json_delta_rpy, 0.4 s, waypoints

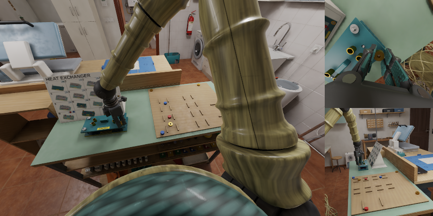R 570 77 88, -1 0 -100, -93 -36 1, 23. Base. Head -19 46. Camera 127 -28 597, 66 -23 -72, -33 -94 0

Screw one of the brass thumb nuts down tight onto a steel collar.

{"arm": {"position": {"x": -2.3, "y": 2.0, "z": -2.3}, "rotation": {"roll": -0.2, "pitch": -0.1, "yaw": -25.2}, "grip": 0.30}, "base": {"forward": 0.2, "left": 0.1, "turn_left": 0.0}}
